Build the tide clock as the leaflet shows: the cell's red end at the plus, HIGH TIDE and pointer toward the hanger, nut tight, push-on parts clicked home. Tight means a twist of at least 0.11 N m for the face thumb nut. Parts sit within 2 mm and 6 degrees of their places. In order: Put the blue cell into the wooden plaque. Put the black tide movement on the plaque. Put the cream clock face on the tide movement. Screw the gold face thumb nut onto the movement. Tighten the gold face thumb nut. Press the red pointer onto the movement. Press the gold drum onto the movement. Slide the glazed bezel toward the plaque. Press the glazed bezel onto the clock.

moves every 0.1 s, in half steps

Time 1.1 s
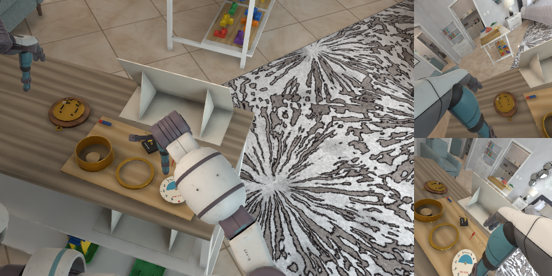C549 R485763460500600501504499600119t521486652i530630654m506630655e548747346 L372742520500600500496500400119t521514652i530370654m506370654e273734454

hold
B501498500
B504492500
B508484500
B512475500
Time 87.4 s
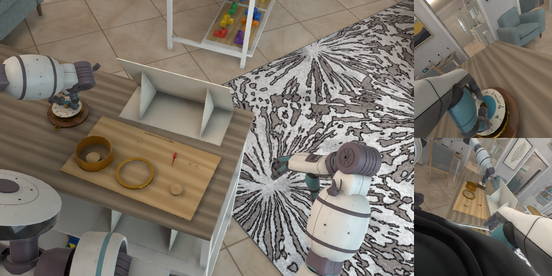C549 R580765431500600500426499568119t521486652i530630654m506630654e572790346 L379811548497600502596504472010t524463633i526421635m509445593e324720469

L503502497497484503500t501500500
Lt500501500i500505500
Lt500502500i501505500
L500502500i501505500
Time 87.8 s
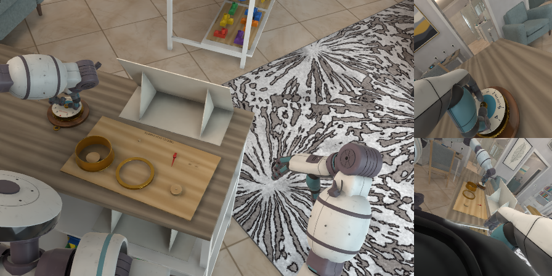C549 R580765430499600501426499568119t521486652i530630654m506630654e572790346 L379811548495600501597505474007t524464633i527427635m509445593e326722470

L500500500500500500500i501505500
Li500505500
Lt500496499i500501499
Lt500494498i500503498m500501498
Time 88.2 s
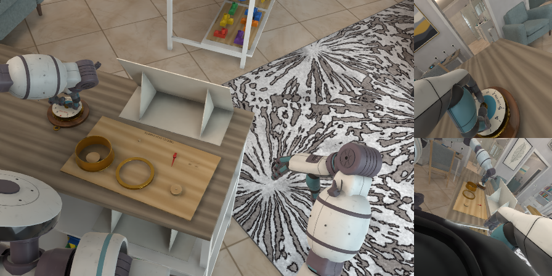C549 R580765430499600501426499568119t521486652i530630654m506630654e572790346 L379811548495600501597505474005t524463633i527430636m509445593e326722470

Lt501493498i501504497m500501497
Lt501493498i501506497m500500496
Lm500500497
Lt501492497i502507496m500500497
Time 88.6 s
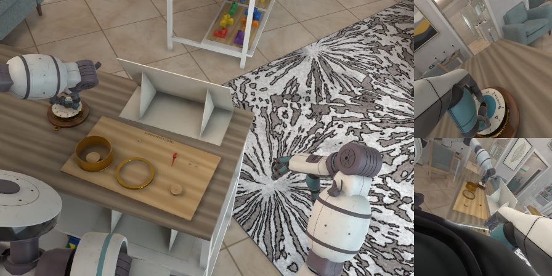C549 R580765430499600501426499568119t521486652i530630654m506630654e572790346 L380811548495600501597505474004t524462634i527429636m509446588e326722470

Li502508496
Lt501491497m500500498
hold
L500502500t501490496i501509495m500500499
hold
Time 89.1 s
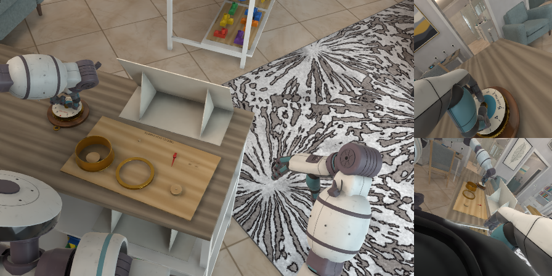C549 R580765430499600501426499568119t521486652i530630654m506630654e572790346 L380811548495600501597505474004t524461634i528429636m509446586e326722470

Lt501489495i501511494m500500499
L500504500
hold
Lt501488494i502512493m500500498
hold
Lt502487494i503513493
hold
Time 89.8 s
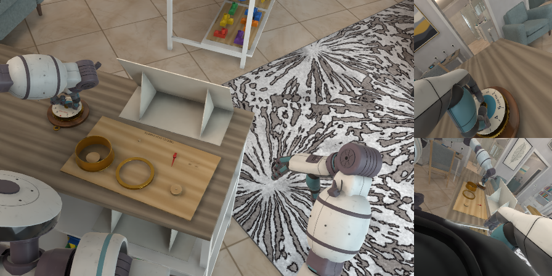C549 R580765430499600501426499568119t521486652i530630654m506630654e572790346 L380811548495600501597505474004t524462634i527429636m509446584e326722470

L500506500500512500500t502485494i503514492m500499499
L499510502500532500500
L497512503500558500500t502484493i502515491e431518489
L497512503498582499500e393538483
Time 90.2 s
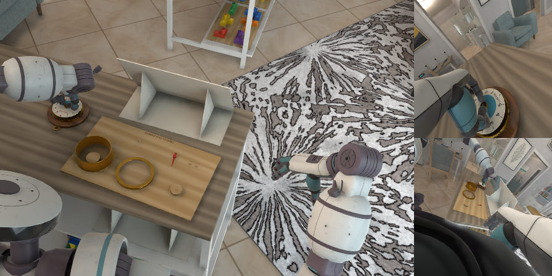C549 R580765430499600501426499568119t521486652i530630654m506630654e572790346 L379811548495600502592505461004t524461634i528429636m509445583e320722469

L496512505499598497500e373544473
L498512506501602498500t504483492i493514491m500500498e379530462
L499510504501602498500e391520456
L500510504500602500500t506482492i493515491e398524454
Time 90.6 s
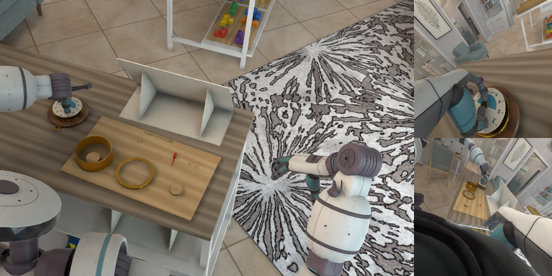C549 R580765430499600501426499568119t521486652i530630654m506630654e572790346 L379811549498600504541505409002t522460633i537431635m509445581e297728462

L499512502501600498500t506482491i494517489m500500499e408528456
L497512501501594498500e420528459
L496512500501586498500t505481490m500500499e439530469
L497512501499576497500e453530477
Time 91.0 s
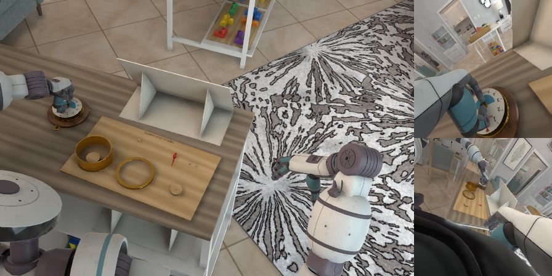C549 R580765430499600501426499568119t521486652i530630654m506630654e572790346 L380811550500600505484505401004t525461634i528429636m509445580e282732455

L497512501499568497500t504479490m500500499e467532487
L497510501501564498500e473536491
L498510499501562498500e478556500
Re500502500 L500510500499562497500e482584508
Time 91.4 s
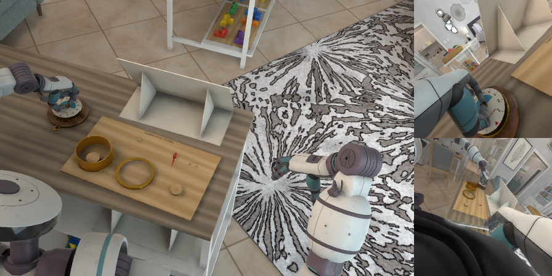C549 R580765430499600501426499568119t521486652i530630654m506630654e572790346 L380811550503600505437505422004t526460634i528428637m509445579e277739453

L500510500498560499500e488602513
L500510500498564499500e503596519
L500510500500570500500e522572526
L502510501498574499500
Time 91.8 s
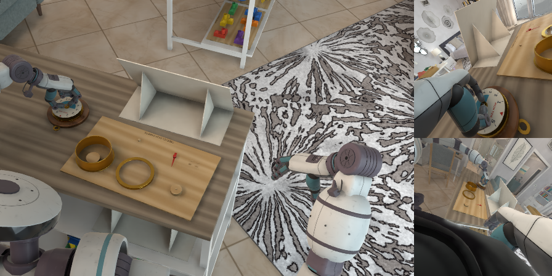C549 R580765430499600501426499568119t521486652i530630654m506630654e572790346 L380811550505600503410505457003t527460634i528428637m509445579e278755457

L502510501498582499500
L503510499498590499500e578542553
L503510499499598502500e598526557
L503510497499602502500t501480490i503521487m500499499e616514560
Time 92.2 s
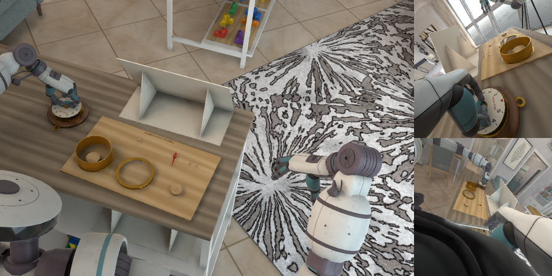C549 R580765430500600501426499568119t521486652i530630654m506630654e572790346 L381811550506600500401506516003t527460634i528428637m509445579e292763466

L503510497499602502500e631502561
L503510497497602501500e640490554
L503508499499592504500e630486542
L503508499499576504500e610490531
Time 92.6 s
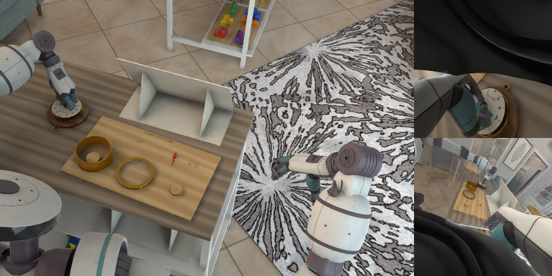C549 R580765430500600501426499568119t521486652i530630654m506630654e572790346 L381811549506600497429507570004t528460634i527428637m509444578e316762476

L501508498499550504500e571494516
hold
hold
hold
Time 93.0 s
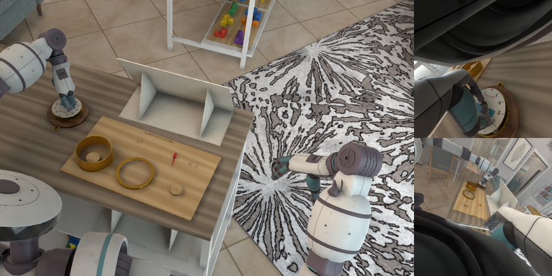C549 R580765430499600501426499568119t521486652i530630654m506630654e572790346 L382811549504600495451506587004t529460634i527428637m509444578e325761478

hold
L498508499499504502500
L496508499500518500500t498481490i504521486
L496510499500534500500e535488505
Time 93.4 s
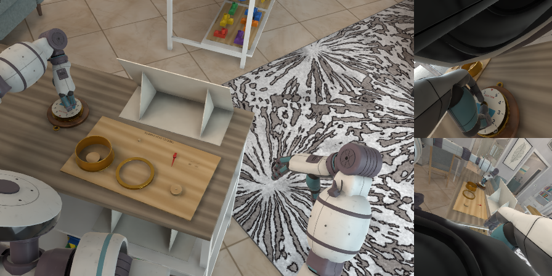C549 R580765430499600501426499568119t521486652i530630654m506630654e572790346 L382811549503600495452506588004t529460634i527428637m509444578e326761479

L499510497500544500500e551456508
L499510497499546502500e559430502
L496510499499546502500e565428500
L494510500499538502500e553448498
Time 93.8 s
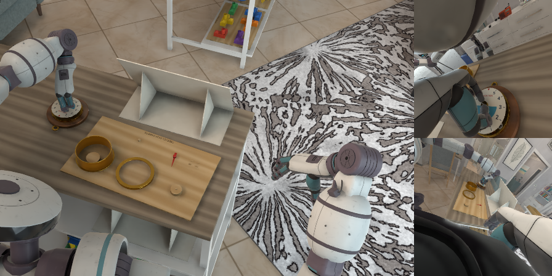C549 R580765430499600501426499568119t521486652i530630654m506630654e572790346 L382812548502600494482506598004t530461634i528429636m509444578e337749479

Le529474499
hold
hold
Lt496480490
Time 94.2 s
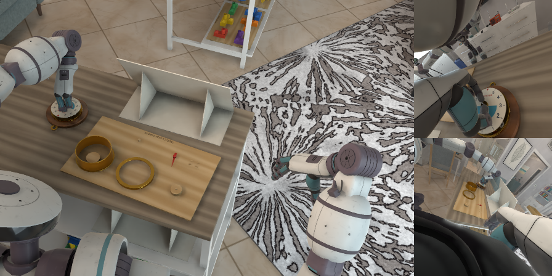C549 R580765430499600501426499568119t521486652i530630654m506630654e572790346 L381812548501600494490506599004t529461634i528429636m509444578e341746479

L497510501500506500500
Re500498500 L494510500498522499500e525478497
L490508498498540499500e543458496
Re500498500 L492508499500552500500e546458493
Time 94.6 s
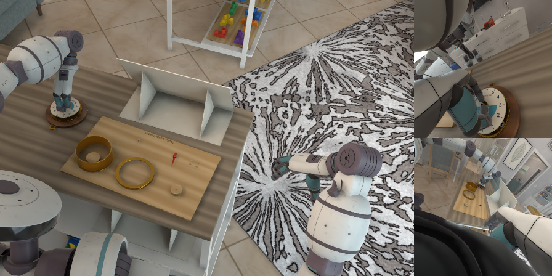C549 R580765430500600501426499568119t521486652i530630654m506630654e572790346 L380812548501600494503506600004t529461634i528429636m509444578e345741478

L496508500500552500500e533470492
L497508501500534500500e519482495
hold
hold
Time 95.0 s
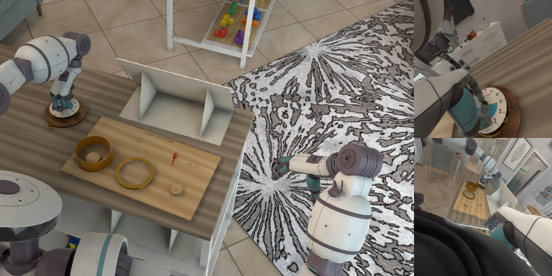C549 R580765430499600501426499568119t521486652i530630654m506630654e572790346 L380812547500600494526506596004t529461634i528429636m509444578e349737477

L499508502
hold
L499506502t497490495i501511494
L499502502t501500500i500501500
Lt500501500i500499500
hold
L499494502500502500500t500502500i500498500e508490497
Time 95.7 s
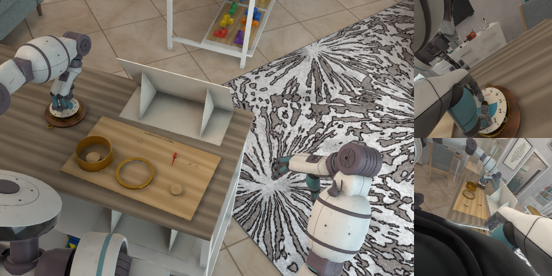C549 R580765430499600501426499568119t521486652i530630654m506630654e572790346 L380812547500600494526506596005t528461634i528428636m509444578e349737477

L499482502t500502500i500498500e511482494
L500472500t500505500i500494500m500500501e516472491
L499472497t498503500i499493500m500501506e520470493
L500474500t497501500i499495500m500502509e518474492
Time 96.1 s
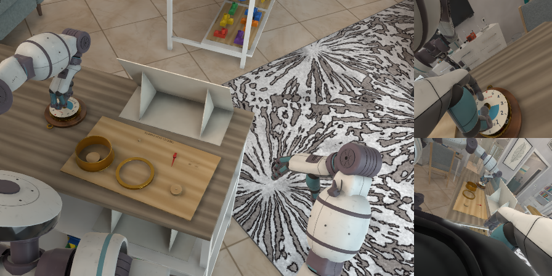C549 R580765430499600501426499568119t521486652i530630654m506630654e572790346 L380807547500600494527506596011t528465634i527423636m509444580e352732476

Lt497498499i499498499m500502509
L500500500m499500507
Lt498499500m499500505
Lm500500504
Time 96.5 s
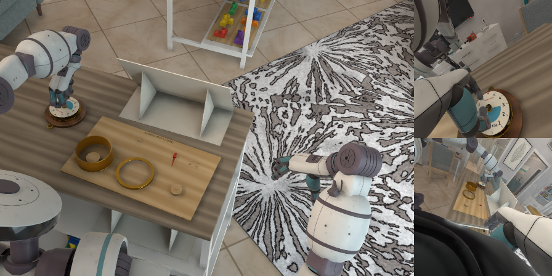C549 R580765431499600501426499568119t521486652i530630654m506630654e572790346 L380806548500600494527506596010t525463633i527421635m508446590e354730476

hold
hold
L500500500
L500498500
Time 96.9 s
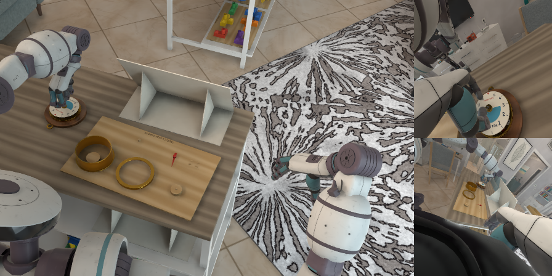C549 R580765430499600501426499568119t521486652i530630654m506630654e572790346 L380806547500600494527506596010t524463634i526421635m509446593e354731476

hold
hold
hold
L511490494500494500500t500498500i500502500
L524478488500486500500t500498499e510484497
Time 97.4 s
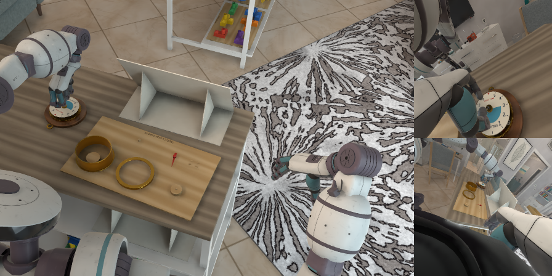C549 R580765430499600501426499568119t521486652i530630654m506630654e572790346 L381805547500600494526506596009t524463634i526421635m509446593e353730476

L543460479500476500500t500496498i500504498m500500497e503476493
L561452471500466500500t500501500i500501500m500499500e489482496
L585452461500454500500t500500501i500499500m500500501e462496498
L600464454500444500500t500501501e447510502
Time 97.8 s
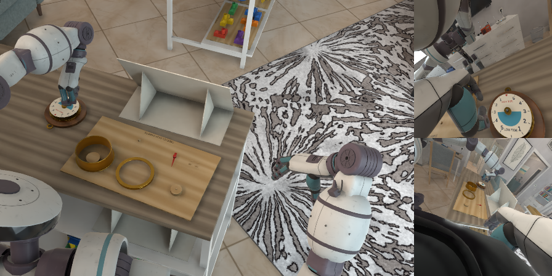C549 R580765430499600501426499568119t521486652i530630654m506630654e572790346 L390797543500600495508505600006t524461633i527424635m509446591e351726474

L611478450499438497500e441520507
L615490445499436497500e437528507
L617498444500434496500e434536508
L617500444500434496500e436548509
